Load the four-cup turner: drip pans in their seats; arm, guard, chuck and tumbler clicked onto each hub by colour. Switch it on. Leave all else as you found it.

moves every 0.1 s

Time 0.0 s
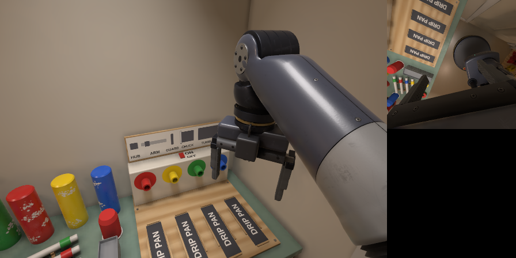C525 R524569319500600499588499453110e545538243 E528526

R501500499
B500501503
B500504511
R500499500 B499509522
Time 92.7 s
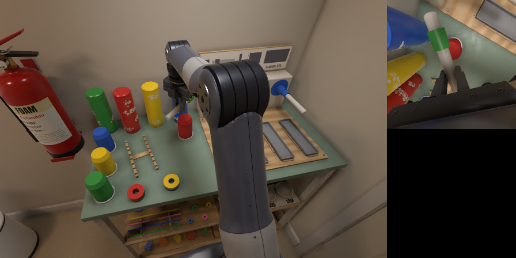C544 R488619396496600508585507447020e514545312 E488544

R560484505499486498500
R560486505499486498500
R560490504499486497500
R561493504499486498500
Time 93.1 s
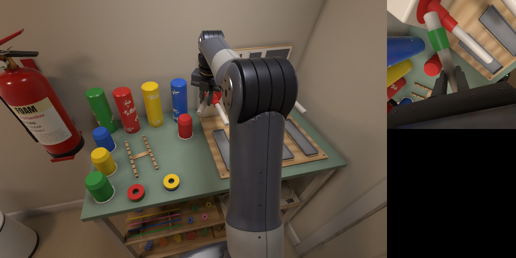C544 R514614398497600505594504466020e524544312 E488544

R561496503500486498500
R561499503499487498500
R562502503499487498500
R561506503499487498500
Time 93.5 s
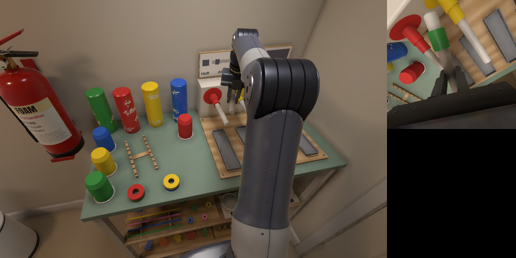C544 R537614400498600504599503483020e534545314 E488544

R561509502499487498500
R560512503499487498500
R559516503499487499500
R557519503499487499500
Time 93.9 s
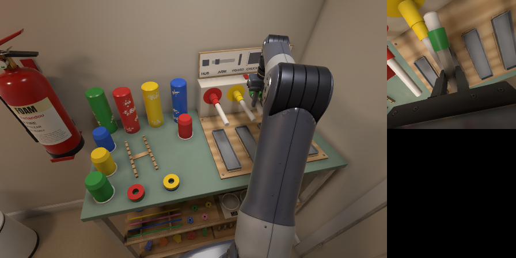C544 R566620402498600501600502505020e544549319 E488544

R552520503500488498500
R544520504500490498500
R533518505500492499500
R524516506499494500500
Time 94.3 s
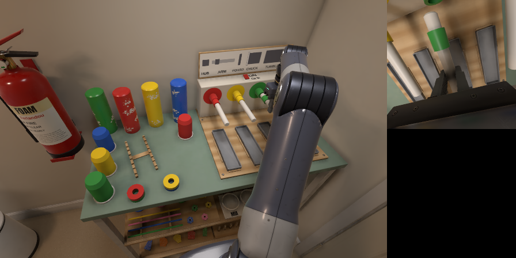C544 R583629404500600500598500519020e553557325 E488544

R514510506500497499500
R506505504500499499500
R501501502
hold
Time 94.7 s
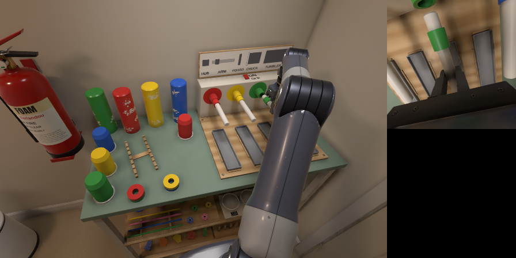C544 R586631406500600500598500521020e555560328 E488544

R499499500
hold
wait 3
R498499499
hold
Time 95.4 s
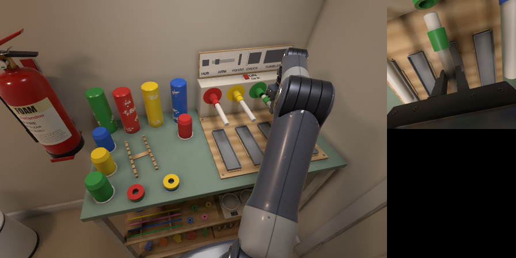C544 R586631406500600500598500521020e555561328 E488544

hold
hold
R500500500
R499501502
R499500504
